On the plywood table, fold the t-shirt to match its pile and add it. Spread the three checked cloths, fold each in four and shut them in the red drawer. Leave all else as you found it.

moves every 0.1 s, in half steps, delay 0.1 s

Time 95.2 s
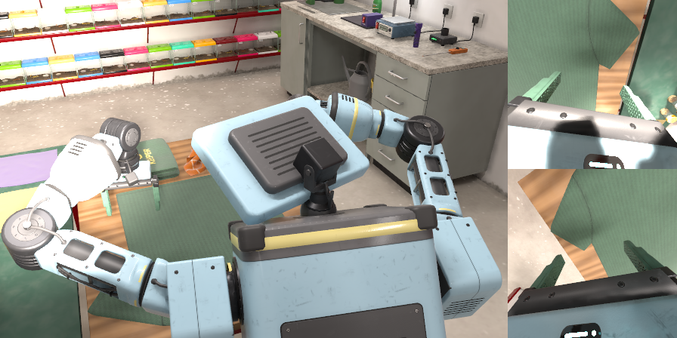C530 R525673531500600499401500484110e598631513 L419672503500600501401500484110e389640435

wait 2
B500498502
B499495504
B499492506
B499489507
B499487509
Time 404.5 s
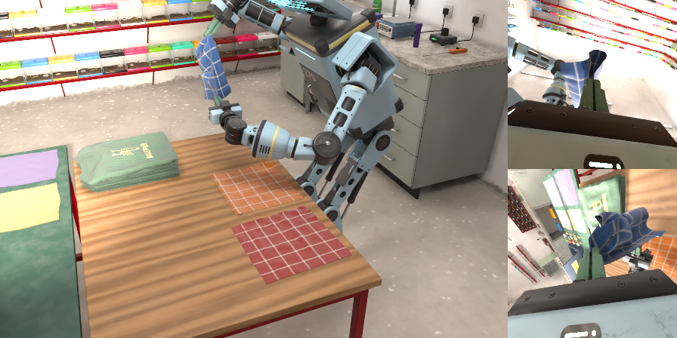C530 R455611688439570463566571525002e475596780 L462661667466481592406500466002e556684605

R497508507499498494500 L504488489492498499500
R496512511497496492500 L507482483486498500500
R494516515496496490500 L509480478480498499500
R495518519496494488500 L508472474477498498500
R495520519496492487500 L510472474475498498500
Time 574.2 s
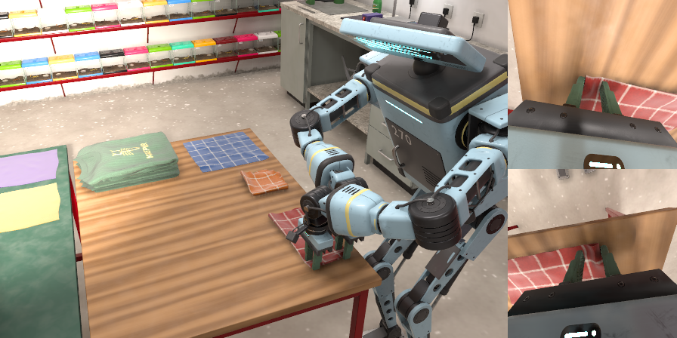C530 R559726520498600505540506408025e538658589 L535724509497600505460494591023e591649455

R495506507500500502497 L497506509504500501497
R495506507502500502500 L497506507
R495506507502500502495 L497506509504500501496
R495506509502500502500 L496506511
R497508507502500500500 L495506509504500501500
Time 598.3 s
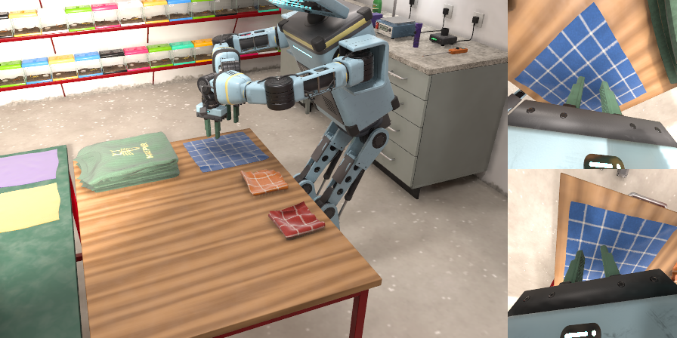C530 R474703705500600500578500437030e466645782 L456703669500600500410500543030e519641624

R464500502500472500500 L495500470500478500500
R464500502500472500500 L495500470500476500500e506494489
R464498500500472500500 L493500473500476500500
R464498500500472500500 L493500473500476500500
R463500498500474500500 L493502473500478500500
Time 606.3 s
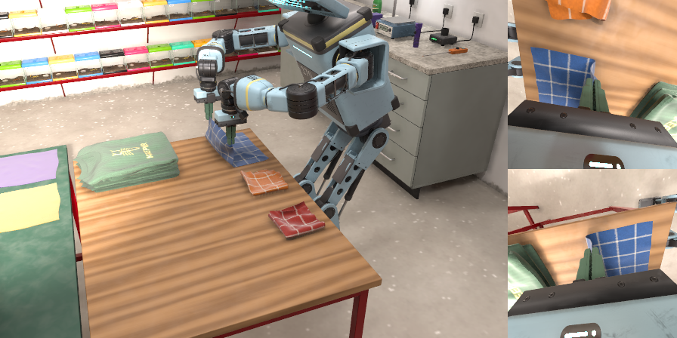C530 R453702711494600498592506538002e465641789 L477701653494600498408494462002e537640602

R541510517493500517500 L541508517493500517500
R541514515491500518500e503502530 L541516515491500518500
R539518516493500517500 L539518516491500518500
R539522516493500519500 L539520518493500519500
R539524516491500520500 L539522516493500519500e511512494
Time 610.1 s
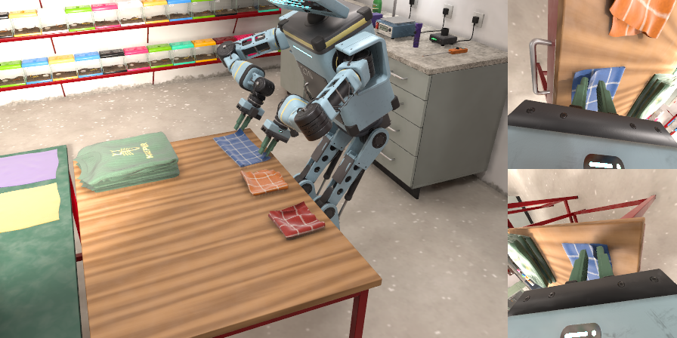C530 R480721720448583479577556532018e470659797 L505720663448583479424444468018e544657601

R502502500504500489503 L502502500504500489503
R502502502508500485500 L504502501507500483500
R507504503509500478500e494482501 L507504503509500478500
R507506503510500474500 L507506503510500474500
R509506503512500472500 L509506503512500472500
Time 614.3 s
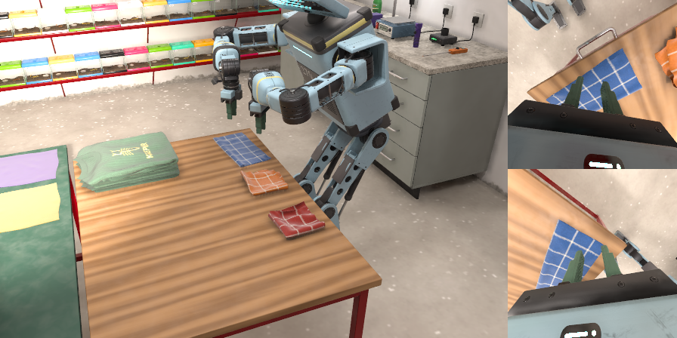C530 R473705720500600500533500594033e466640795 L503703683500600500468500405033e529648612

R479502493500472500503e499494494 L481502534500472500503
R478502491500472500500 L480502536500472500500
R480504491500472500500 L480502536500472500500
R480504491500472500500 L480502536500472500500
R478504491500472500500 L480502538500472500500e477502534
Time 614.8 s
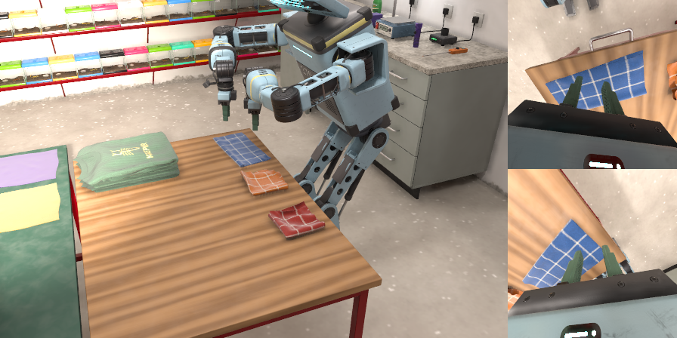C530 R468706718500600500509500600036e466639794 L498704692500600499491499400036e524649620

R478506491500472500500 L478504540500472502500e478502538
R478508491500472500500 L477504542500472502500e480504540
R478508491500472500500 L477504544502472500500e481506542
R478510491500472500503 L479508544502472500500
R480510491500474500500 L479508542500474500500
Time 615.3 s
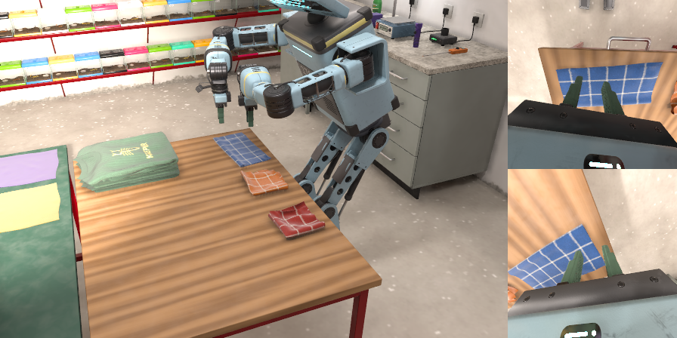C530 R462708715501600500480500598036e465640791 L492705704500600500521500402036e517651633

R480508491500476502500 L480504540500476502500
R485508492500480502500 L483504531500482502500
R491508495500486500500 L488504522500488500500
R496504499 L494502511500494500500
hold
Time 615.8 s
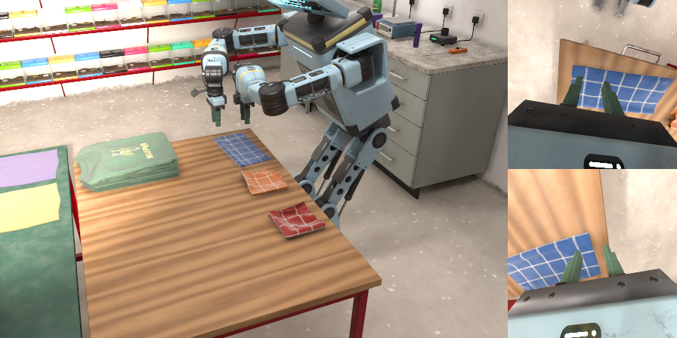C530 R458710713500600500462500593039e465641789 L487706713500600500538500407036e514652641

hold
hold
R499504496 L497504505
R501508492498498500500 L493510509500498500503
R502512489498498498500 L488518514498498498500
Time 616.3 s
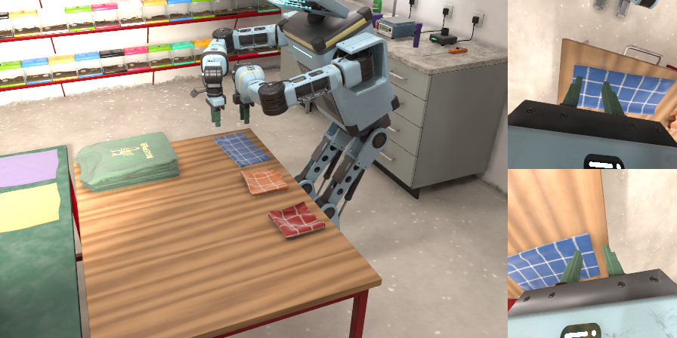C530 R458711713500600500462500593039e465642788 L487707714500600500538500407036e514653642

R502516488498498498500 L487524516498498498500
R502520486496498499500 L487526518498498498500
R502522486496498499500 L486528514496498501500
R500524490498498498500 L488528512496498501500
R501526492498498498500 L493530509498498498500
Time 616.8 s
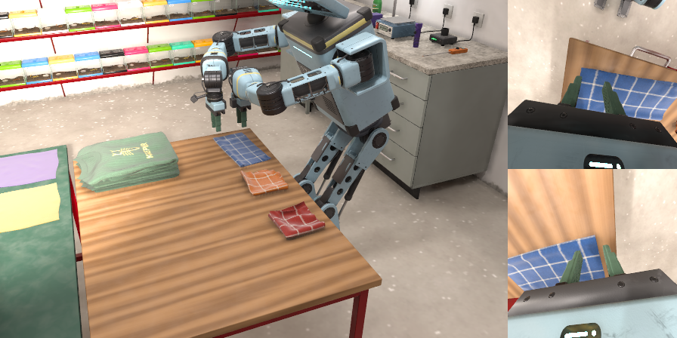C530 R458716709502600497460503592039e466645786 L483714718501600497540497408039e513656649

R501528494496498499500 L497530507498498498500
R501528496 L498530502
R500528500e501508496 L498530502
R500530500 L500530500
R498524500 L500526500e502506502
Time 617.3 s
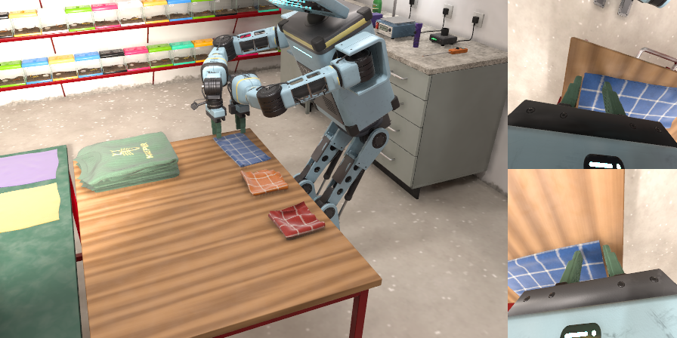C530 R458723708502600495459505591039e466648785 L482721719502600496541495409039e514659652

R500520500 L500518500
L500508500
hold
hold
R502506498498500500496 L502506498500500500496
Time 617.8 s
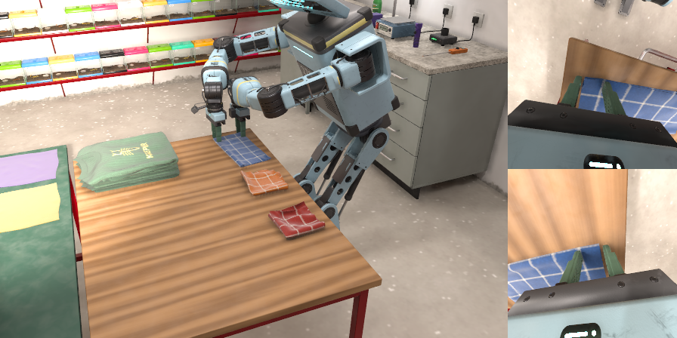C530 R458726708502600496459505591039e466650784 L482724719502600496541495409039e514660652

R503506495498500498491 L501506496500500500491
R505506493 L503506493498500498500
R505506491496500499490 L503506493498500498490
R506506489496500499490 L503506491
R505506493495500497497 L503506493500500500497
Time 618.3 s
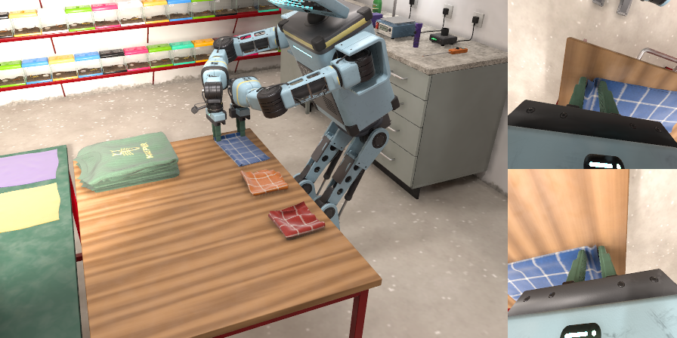C530 R458726708502600495459506591021e467650784 L483724718502600494541494409020e514660652

R505506491 L503506491498500498490
R505506491495500497494 L503506491498500498496
R504506489493500497500 L501506494498500498504
R505506491493500497496 L503506491496500499496
R504506489 L503506491496500499500
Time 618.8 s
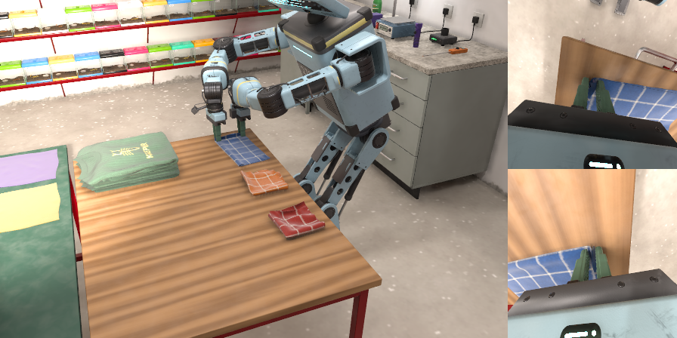C530 R459726707504600492459509591014e467651785 L483724717503600493541492409015e514660652

R505506491496500499496 L503506493498500498496
R506508489 L503506491
R505506491 L503506491
L503506493
hold
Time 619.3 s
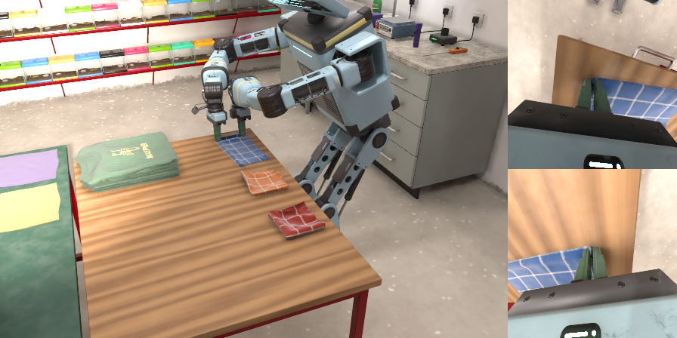C530 R459726705504599490459511591006e467651784 L484724716504600491541490409007e514660651

R503506495498500498490
L501506496
hold
hold
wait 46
R502496498502500502500 L501496496
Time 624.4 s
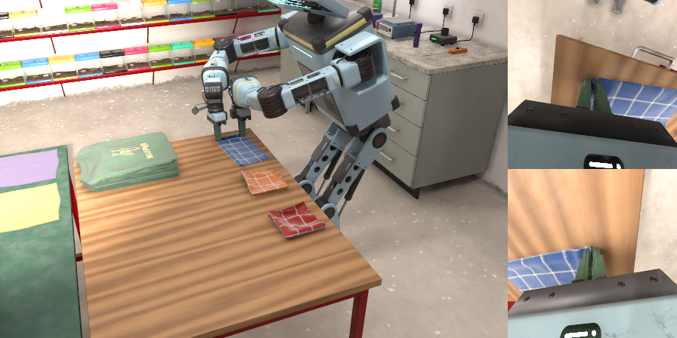C530 R460726705505599489459512591004e467651784 L484724715504600491541490409007e514660651

R501486496505500503500 L501484496502500500500
R501470494507500503500 L501470494504500501500
R505460493507500503500 L505462493504498501500
R506458489 L506462489
R508462485 L508462485
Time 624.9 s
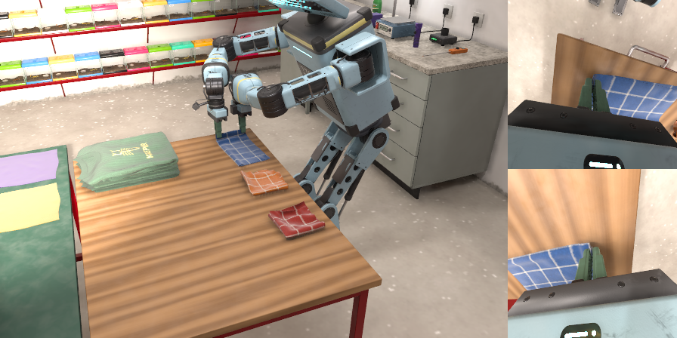C530 R461718703502600493459507591004e466647781 L485717713503600493541493409004e514657647

R509464480 L509462480e500476474
R511464478e498476478 L511464478e501476471
R511472480 L509472478500500500500
R507480483 L508480485
R505492491 L505490491
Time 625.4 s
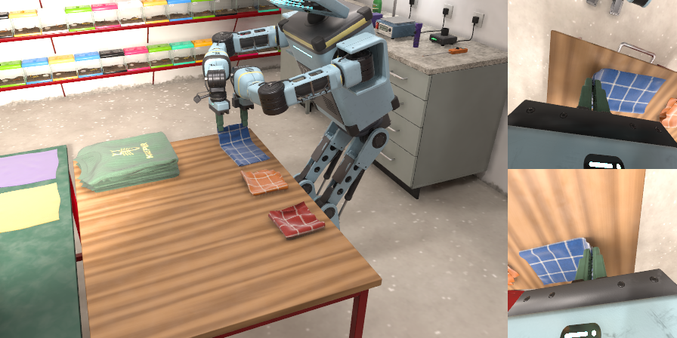C530 R463710697503600494459507591004e465642777 L487708708503600493541493409004e515652640

R502496498
hold
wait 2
B500503500
B499510500
B499517500
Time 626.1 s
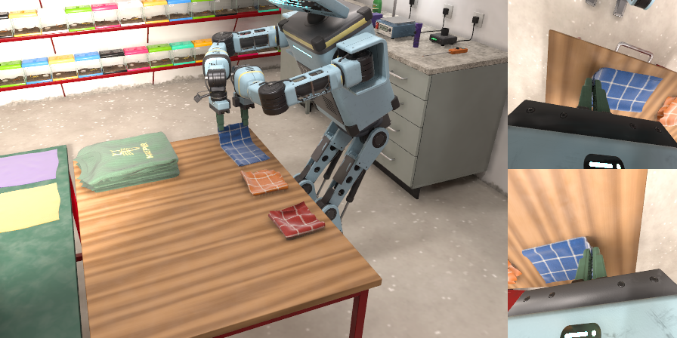C530 R463709697503600493459507591004e466642775 L488708707503600493541493409004e515652638

B499524500
B498529500
R500500498502500500500 B498532501
R500500500 B498533501
B498533500
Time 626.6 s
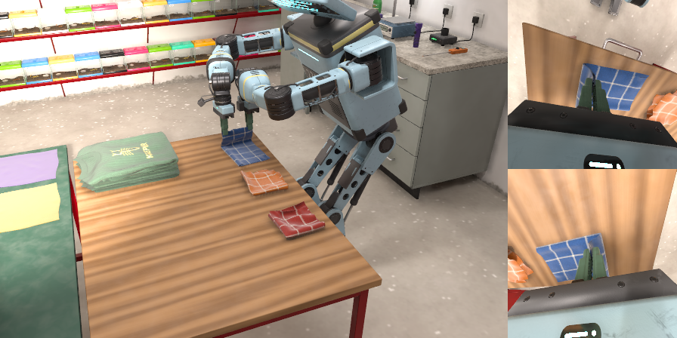C530 R469709685503600494459507591004e471642764 L493708695503600493542493409004e520652627

B498531500
B498528500
B498523500
B499517500
B499510500
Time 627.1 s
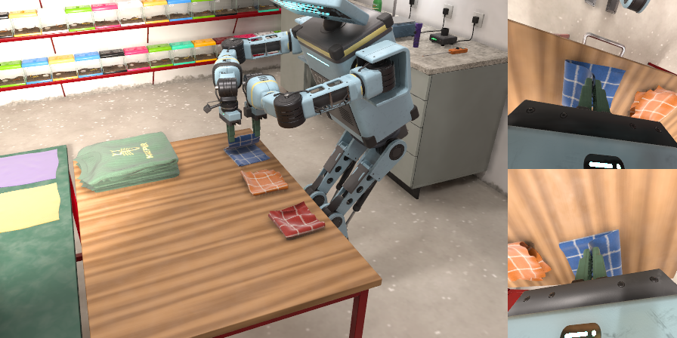C530 R476709669503600494459506591004e478642748 L500708679503600494542493409004e528652611

hold
hold
hold
hold
hold
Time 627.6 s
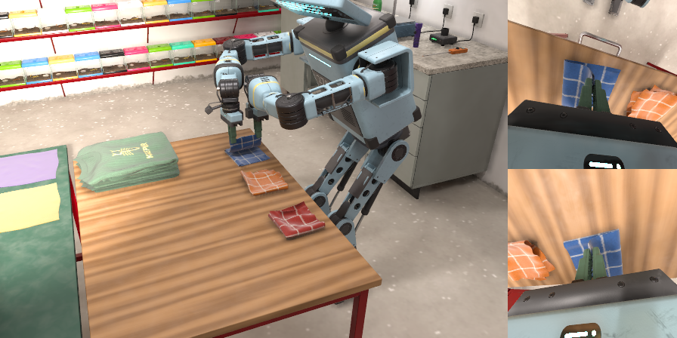C530 R476709668503600494459507591004e479642747 L501708678503600493542493409004e528652611

hold
hold
hold
R500500498504500501500 L502500498504500501500
R501500496509500505500 L501500496511500504500
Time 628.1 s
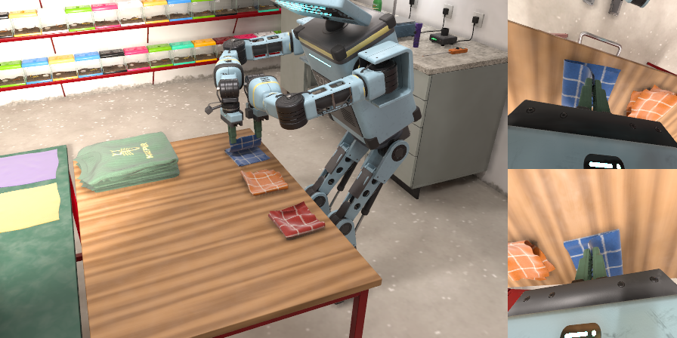C530 R476709668503600495459505591004e479642746 L501708678503600494542494409004e528652610

R505502493515500508500 L503504493517500507500
R505504491522500511500 L505506491522500511500
R504508489524500512500 L506508489524500512500
R506510487527500514500 L506510489526500512500
R508510487527500514500 L508512488526500512500
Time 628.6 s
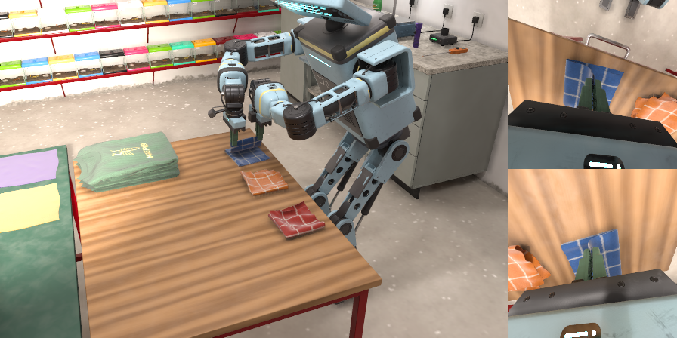C530 R478711665495599512459487590004e480640736 L502709676494599512541513410004e534656600

R508512487526500512500 L508512487526500512500
R508516487526500512500 L506514487526500512500
R510518484526500512500 L506518487526500512500
R510520484527500514500 L510520486528500512500
R510522484527500514500 L510522484526500512500e559526454
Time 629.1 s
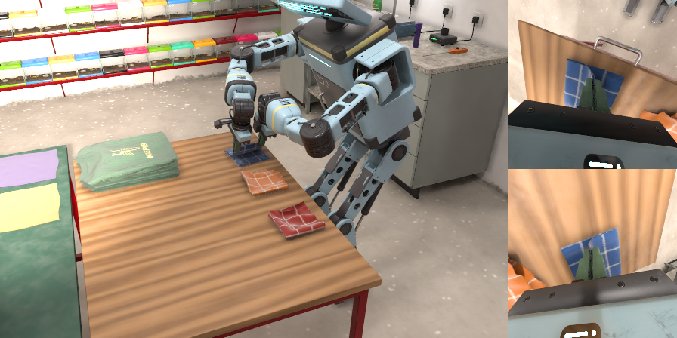C530 R480715661483591539462458582004e488642714 L504714672483591539538542418004e550666583

R508524487522500511500 L506524485522500511500
R506524489518500509500 L506524489518500509500
R503520493513500506500 L503520493513500506500
R503514493509500505500 L503514495509500505500
L502508498
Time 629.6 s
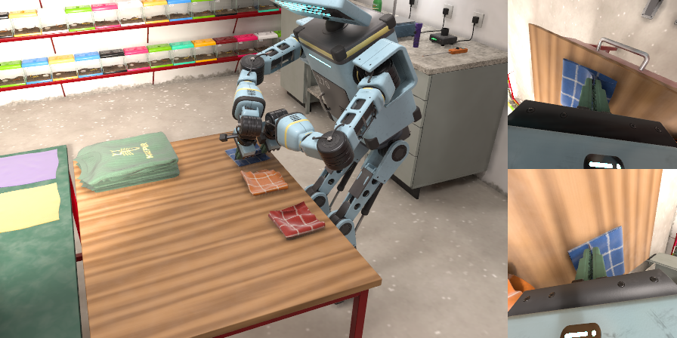C530 R481721658476582552466443575004e497648702 L505719669476582552534557425004e560671576

R502504500
hold
hold
R500494498498500498514 L500496498500500498514
R501490496 L501494496498500498500
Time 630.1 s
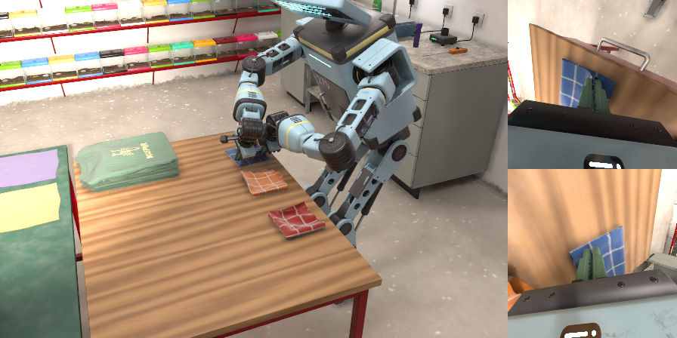C530 R482721658476582552466443575013e497648702 L505719669476582552534557425007e561671576

R500492498498500498500
hold
R500500500
hold
hold
hold
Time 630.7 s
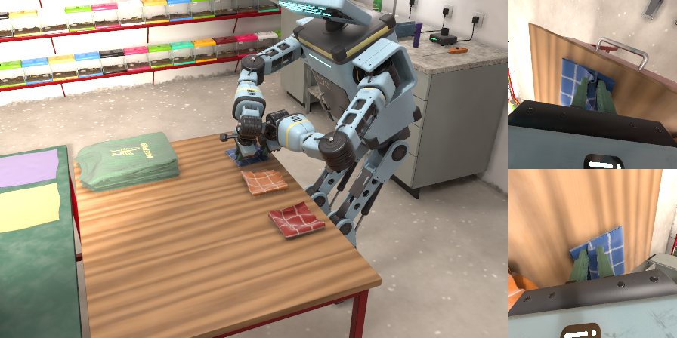C530 R482720658477583551465444575018e497647702 L506719668476583551534556425018e561671576

R500502500496500499500 L500500500495500497500
R502502498491500495503e490490512 L502502498489500496503
R501502496485500492500 L501502496485500492500
R501504494478500491500 L503504493480500491500
R503506491476500490500 L503506493476500488500
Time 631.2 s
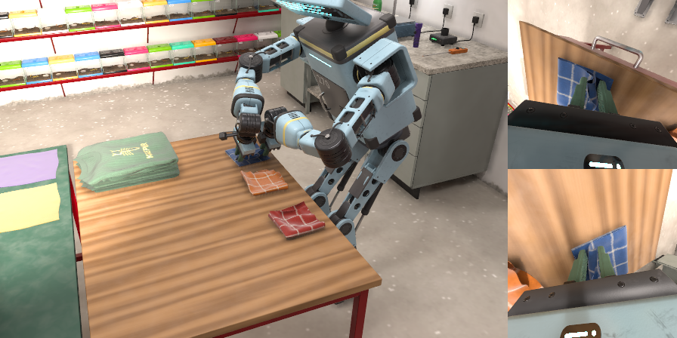C530 R482721657481589541463454581021e493646707 L506719667481589542537546419021e556668578

R503504491474500488500 L503506491474500488500
R504504489473500486500 L504506489474500488500
R506506489474500488500 L506504487474500488500
R508506485474500488500 L508506485474500488500
R509506480476500488500 L509506480474502488500e469478521
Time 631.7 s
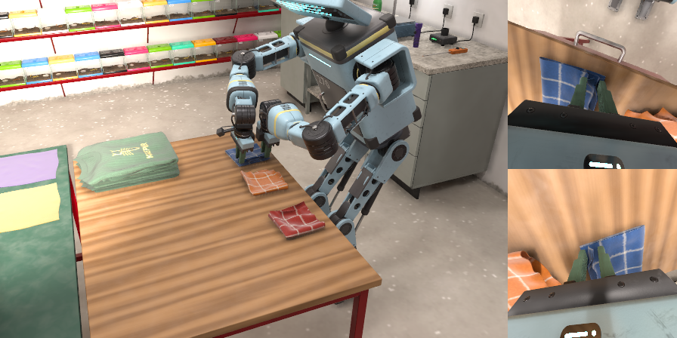C530 R483722654491598518460480589021e487647718 L507721664491598519541521411021e547665585

R510506476478500488500 L510504476476500488500
R512502474478500489500 L512502474478500489500
R512498474483500493500 L514498473483500493500
R512492476487500494503 L512492474489500494503
R509484482e499490496 L507484481493500497500
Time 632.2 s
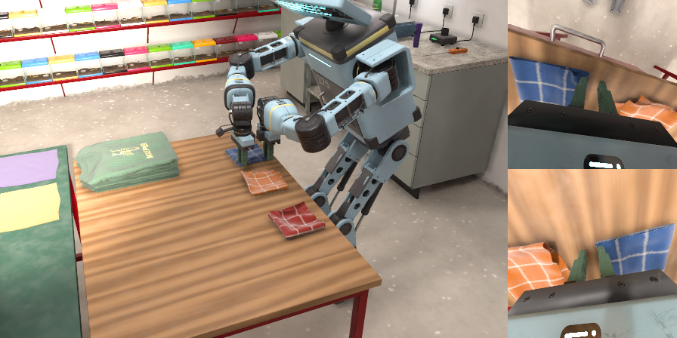C530 R487722647500600501459499591024e486650722 L511721658500600501541501409024e543660587

R505476491 L505474491
R501470496 L502470498
R500468498500502500500 L502470498
R498470500500508500500 L502472500
R496474503500514500503 L500474500500502500503
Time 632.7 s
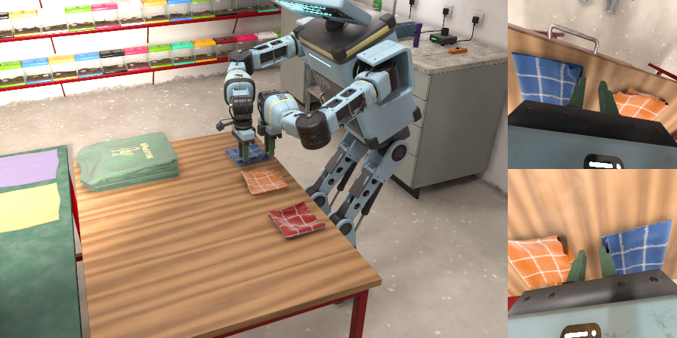C530 R487714645500600500461500592024e485645721 L511713656499600500541500409024e543657586

R492474503500516500500 L500476502
R489476506500516500500 L502478502
R485478509500516500500 L502478502500502500500
R481478509500516500500 L500480502
R477478510500516500500 L501482504e494484501
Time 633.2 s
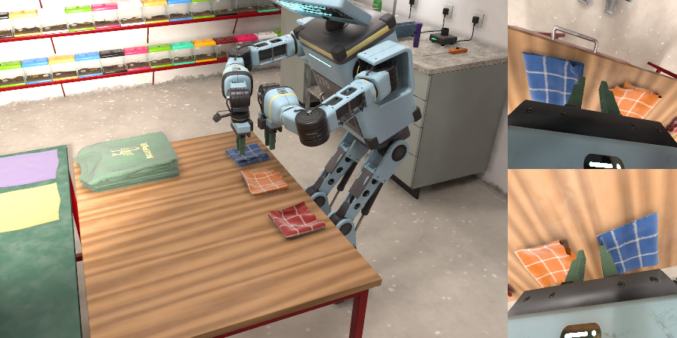C530 R484708647500600500474500597027e484643723 L512707656499600500540500408027e542654585

R476480512500516500500 L503482504500502498500
R474482512500516500500 L503484504
R474484514500514500500 L501488504500502500500
R480488512500510500500 L501492504
R485492509500508500500 L501494504
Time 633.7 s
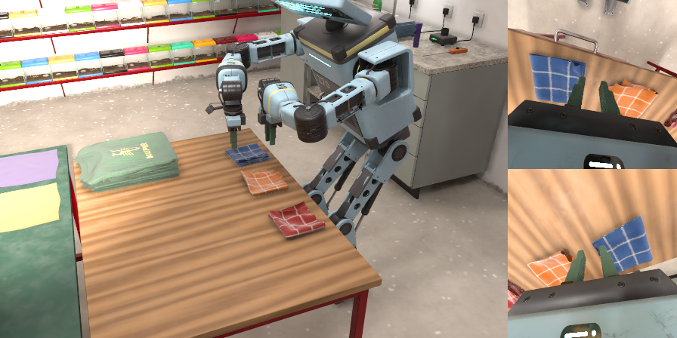C530 R477703651500600500489500599027e482640727 L512703658500600500538500408027e540651586

L500496502
hold
hold
hold
B499502500
B497507500
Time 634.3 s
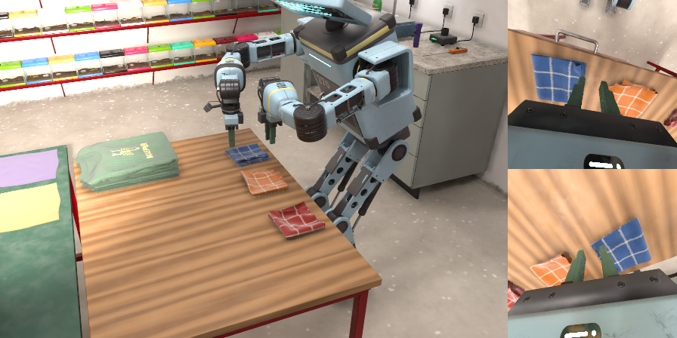C530 R476703651500600500491500600027e482640728 L512703658500600500538500408027e541651586

B494513500
B492518500
B490522500
B488526500
B486530500
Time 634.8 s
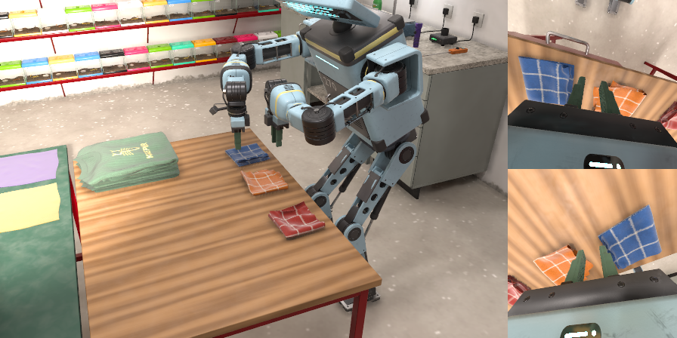C530 R484703643500600500491500600027e490640720 L520703650500600500538500408027e548651578

B485533500
B485534500
B484535500
B484536500
B484537500
